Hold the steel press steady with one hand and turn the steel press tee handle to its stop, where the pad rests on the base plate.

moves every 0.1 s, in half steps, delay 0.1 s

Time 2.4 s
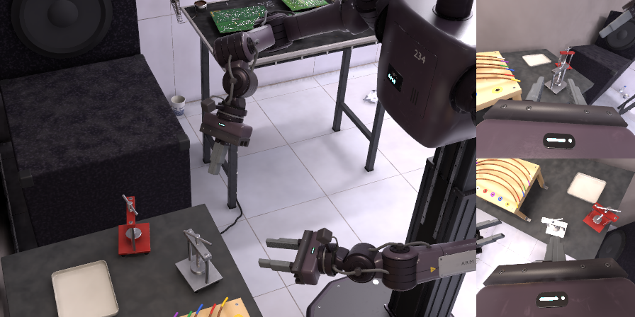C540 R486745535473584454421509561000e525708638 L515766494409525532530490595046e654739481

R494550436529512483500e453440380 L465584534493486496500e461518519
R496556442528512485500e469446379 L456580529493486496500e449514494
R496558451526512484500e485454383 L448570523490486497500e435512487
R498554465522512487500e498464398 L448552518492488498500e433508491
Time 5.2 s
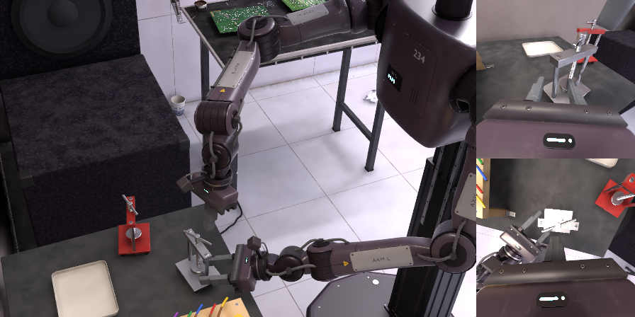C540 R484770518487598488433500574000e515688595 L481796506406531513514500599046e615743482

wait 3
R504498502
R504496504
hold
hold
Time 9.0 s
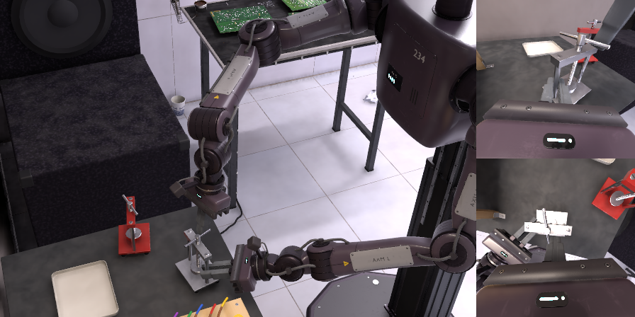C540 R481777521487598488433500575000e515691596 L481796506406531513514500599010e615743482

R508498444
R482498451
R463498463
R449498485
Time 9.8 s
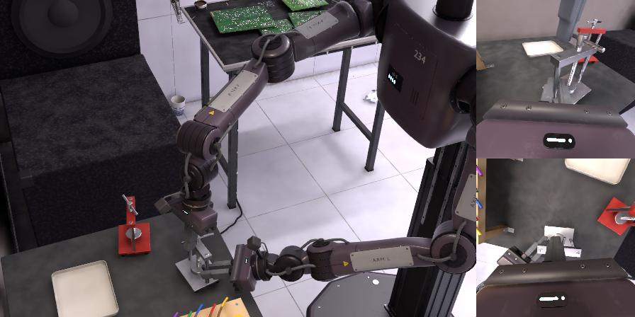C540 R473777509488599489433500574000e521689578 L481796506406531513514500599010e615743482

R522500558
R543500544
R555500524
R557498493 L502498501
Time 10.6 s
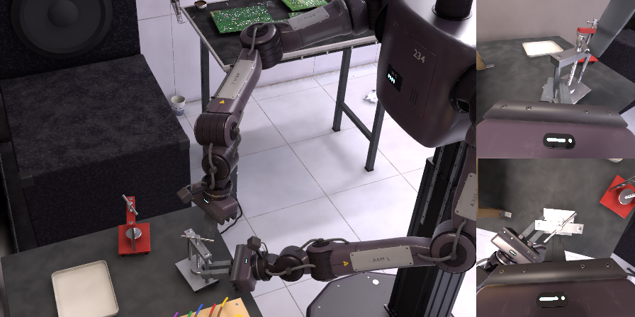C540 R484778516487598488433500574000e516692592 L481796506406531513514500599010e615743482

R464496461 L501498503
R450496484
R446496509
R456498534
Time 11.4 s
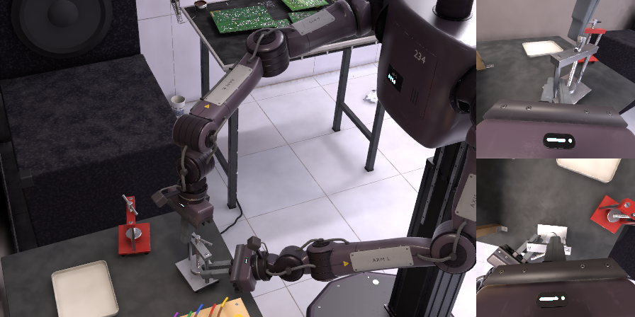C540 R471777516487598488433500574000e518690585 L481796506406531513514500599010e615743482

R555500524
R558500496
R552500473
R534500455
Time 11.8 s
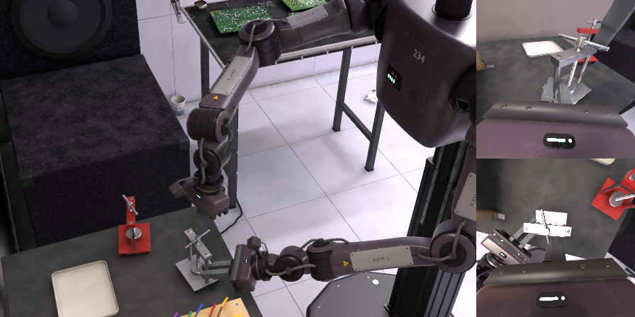C540 R481778521487598488433500574000e515692596 L481796506406531513514500599010e615743482

R513498444
R486496448
R464496460 L501498503
R451498482
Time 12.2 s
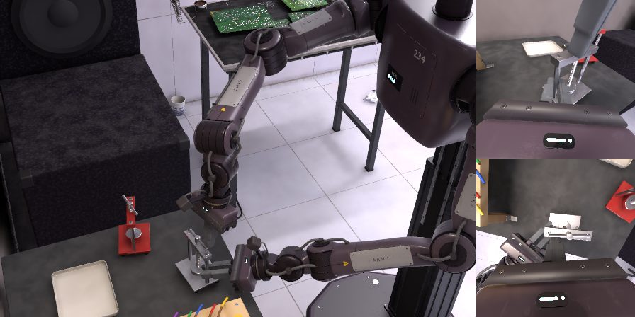C540 R483778511487599489433500574000e519691585 L481796506406531513514500599010e615743482

R445498506
R454496533
R470498550
R492498561
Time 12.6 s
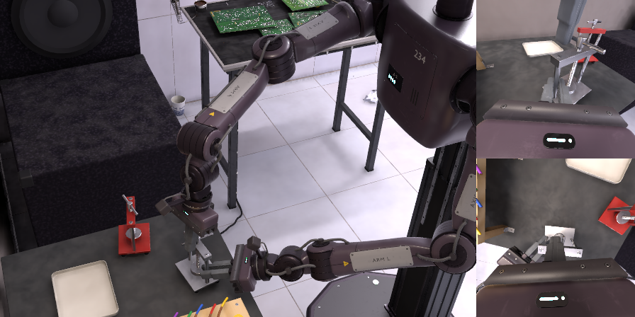C540 R473778510488599489433500574000e522690577 L481796506406531513514500599010e615743482

R518500561
R540500545 L502498501
R554500525
R559500499
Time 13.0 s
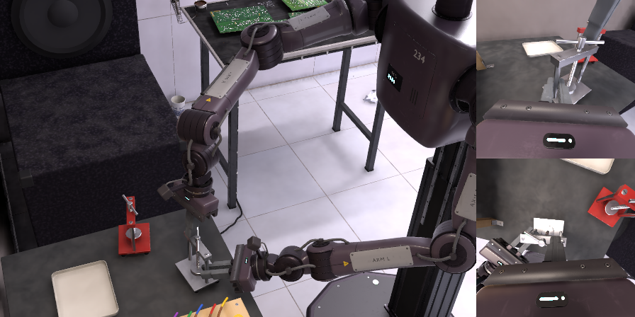C540 R475778521487598488433500574000e516691593 L481796506406531513514500599010e615743482

R553500475
R536498455
R515498445
R488498449
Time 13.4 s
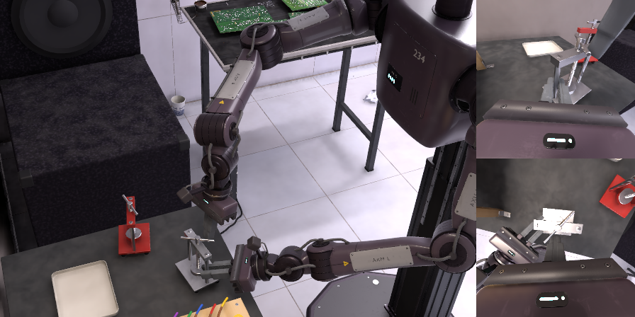C540 R484778517487598488433500574000e516692593 L481796506406531513514500599010e615743482

R467498459
R452496480 L503498504
R445496503
R453496530
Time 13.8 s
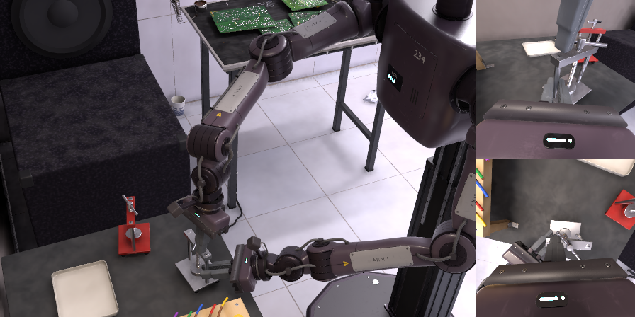C540 R478778508488599489433500574000e521691578 L481796506406531513514500599010e615743482

R470498550
R492498561
R516500562 L502498501
R539500547
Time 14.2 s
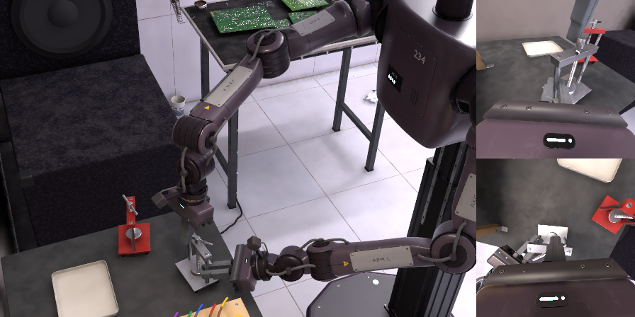C540 R471778516487598488433500574000e518690585 L481796506406531513514500599010e615743482

R554500527
R555500503
R546500485
R534498477
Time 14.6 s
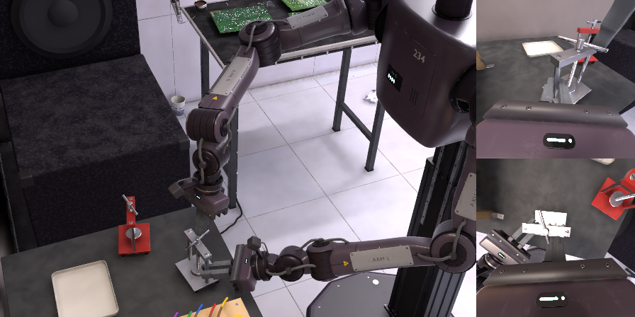C540 R480778522487598488433500574000e515692597 L481796506406531513514500599010e615743482

R523498473
R513498475
R507496481
R504496488
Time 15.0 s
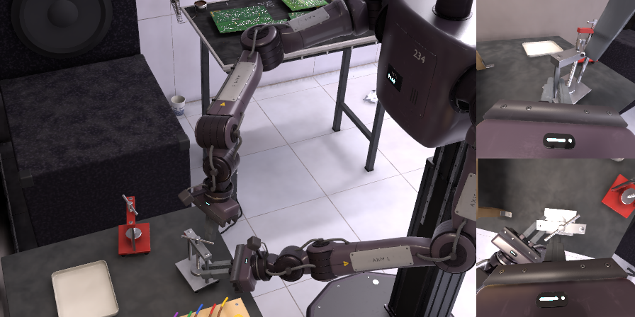C540 R485778516487599489433500574000e516693592 L481796506406531513514500599010e615743482

R502498492 L501498503
R501498494
hold
hold
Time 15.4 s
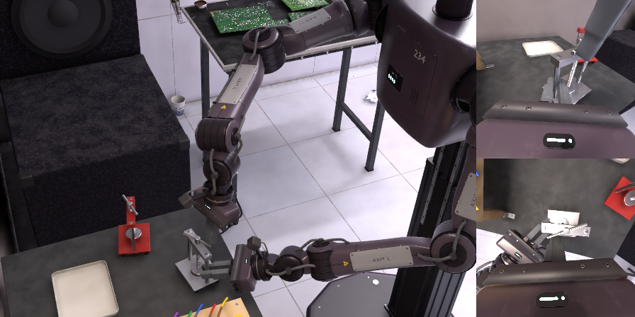C540 R485778514487599489433500574000e517692590 L481796506406531513514500599010e614743482

R502498496
R501498494
hold
R501498494
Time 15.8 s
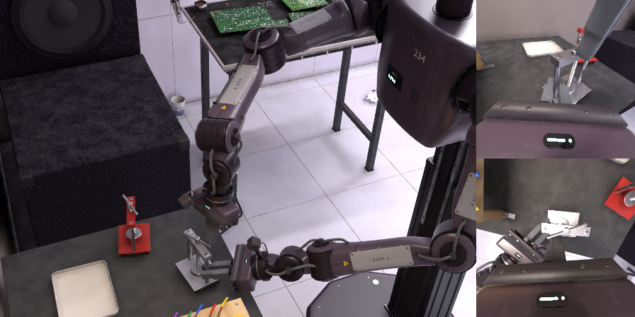C540 R485778514487599489433500574000e517692589 L481796506406531513514499599010e614743482

L503498504
hold
hold
R506494501 L503498504497500501540
R508486506 L503498504497500501540
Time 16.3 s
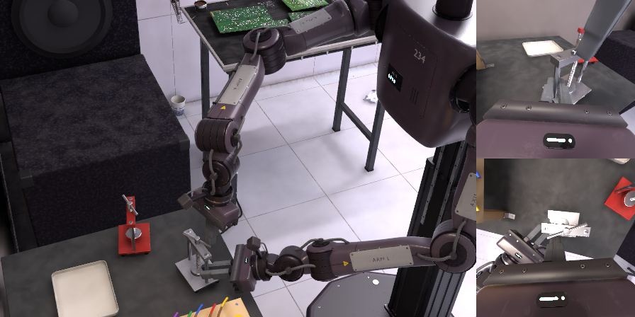C540 R485778514487599489433500574000e517692589 L481796506406531513514499599010e614743482

R508470506 L503498504499500502540
R505460507 L502498501500500500540
R504456504496500504500 L502498501500500500540
R501454503492500507500 L504496500500500500538
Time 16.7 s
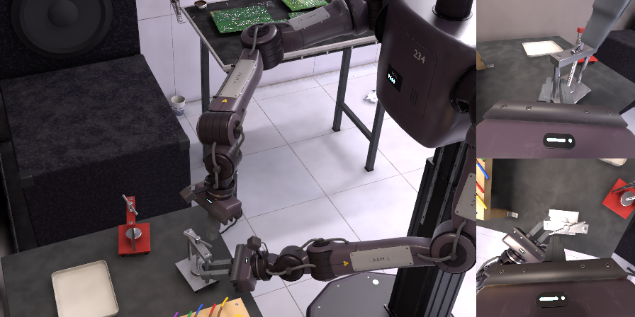C540 R486773515487598488433500574000e516690592 L481796506406531513514500599023e615743482

R501450503490500511500 L516494499
R504448504490500511500 L530488497
R508448506490500511500 L553478493
R508448506489500512500 L573466490
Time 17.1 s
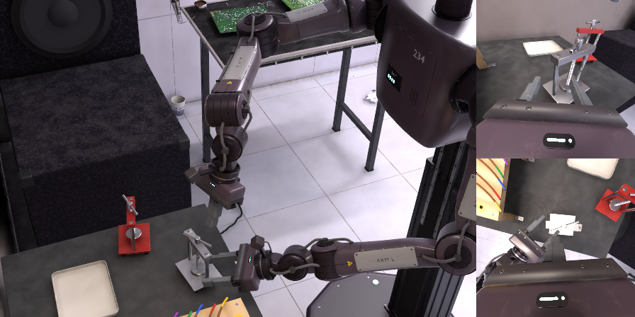C540 R486762515480596482433500574000e514687599 L484795506406531513514500599061e618743480

R512450508488500510500 L580460489
R512454508489500508500 L576458491
R509464509491500509500e496480525 L561462495
R507474508495500506500e496476516 L544470498
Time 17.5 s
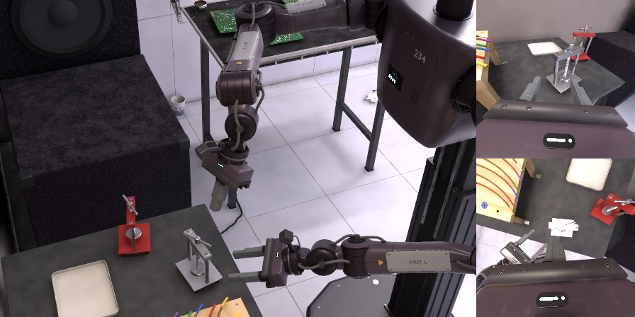C540 R488751516472592474433501574000e512685608 L500786504406531513514500599061e634739472

R504484504496500503500e498480504 L524482497
R503492504e498488504 L512490499
Re499494502 L504496500
L502498501
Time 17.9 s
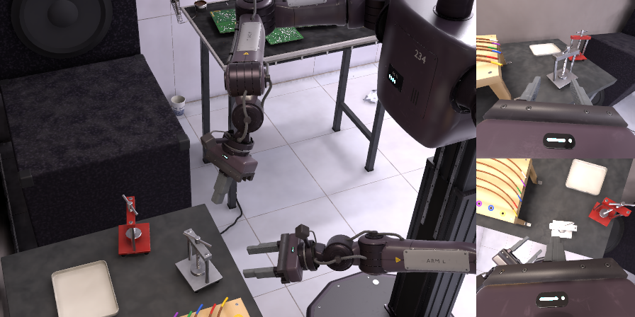C540 R489748517470591471433501574000e512680611 L507782503406531513514500599061e640737469

hold
hold
hold
hold
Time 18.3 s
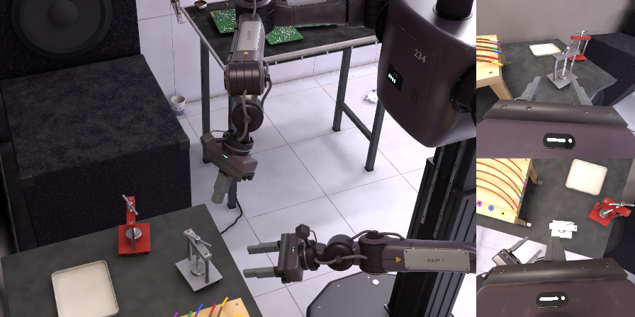C540 R489748517470591471433501574000e512680611 L507782503406531513514500599061e640737469

hold
hold
hold
hold
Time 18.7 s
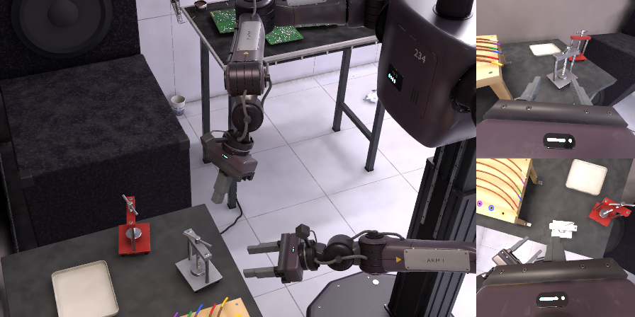C540 R489748517470591471433501574000e512680611 L507782503406531513514500599061e640737469

done
